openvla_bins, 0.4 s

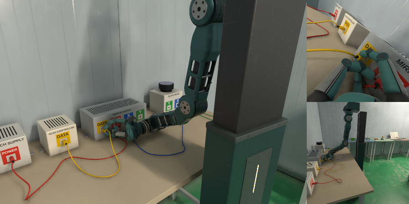R -211 131 988, -100 5 -5, -7 -37 93, 20, tips 0 29 105, 12 7 150, -11 6 149. Base. Camera 1324, 0 -94 -33

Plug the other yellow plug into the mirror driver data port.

126 127 131 128 128 128 10 128 128 128 128 128 128 128 128 128 128 128 128
